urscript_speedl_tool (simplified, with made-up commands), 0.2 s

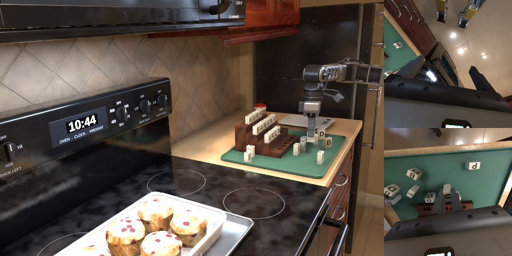R 404 384 1117, 0 100 0, -41 0 -91, 15. L 547 194 785, 0 100 0, 25 0 -97, 110. Camera 470, -2 29 96, 100 6 0

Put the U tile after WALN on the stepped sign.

right: speedl(in_tool([-0.084, -0.147, -0.073, -0.01, -0.01, 1.65]), a=5)
right: rq_move(255)
left: speedl(in_tool([0.000, 0.000, 0.000, 0.00, 0.00, 0.00]), a=5)
left: rq_move(0)
